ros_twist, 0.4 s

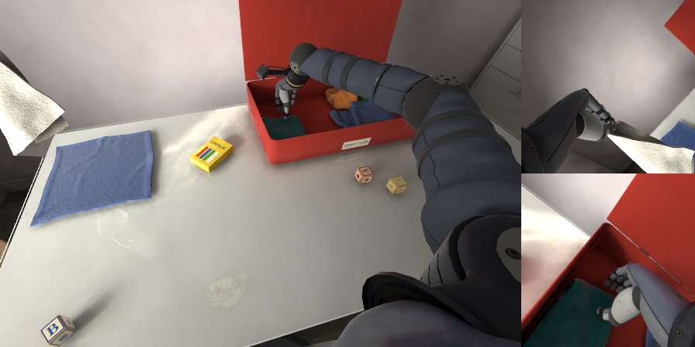R 680 -417 55, -13 4 -99, 96 -25 -13, 42, tips 15 18 124, 21 75 125, 4 75 125, -13 76 122, -28 78 109. L 671 162 467, 47 -2 -88, -79 43 -43, 0, tips 13 -37 125, 17 -50 125, 4 -49 127, -13 -47 122, -28 -49 110. Base. Head -28 50. Camera 118 -36 548, 57 -30 -77, -47 -88 0

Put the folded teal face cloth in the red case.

right_twist: {linear: {x: 0.031, y: 0.008, z: 0.003}, angular: {x: 0.06, y: 0.21, z: 0.00}}
right_gripper: {position: 0.042}
right_thumb: {thumb_x: 0.000, thumb_y: 0.000, thumb_z: 0.000}
right_index: {index_x: 0.000, index_y: 0.000, index_z: 0.000}
right_middle: {middle_x: 0.000, middle_y: 0.000, middle_z: 0.000}
right_ring: {ring_x: 0.000, ring_y: 0.000, ring_z: 0.000}
right_little: {little_x: 0.000, little_y: 0.000, little_z: 0.000}
left_twist: {linear: {x: 0.000, y: 0.000, z: 0.000}, angular: {x: 0.00, y: 0.00, z: 0.00}}
left_gripper: {position: 0.000}
left_thumb: {thumb_x: 0.000, thumb_y: 0.000, thumb_z: 0.000}
left_index: {index_x: 0.000, index_y: 0.000, index_z: 0.000}
left_middle: {middle_x: 0.000, middle_y: 0.000, middle_z: 0.000}
left_ring: {ring_x: 0.000, ring_y: 0.000, ring_z: 0.000}
left_little: {little_x: 0.000, little_y: 0.000, little_z: 0.000}
cmd_vel: {linear: {x: 0.000, y: 0.000}, angular: {z: 0.000}}
head: {pan: 0.00, tilt: 0.00}
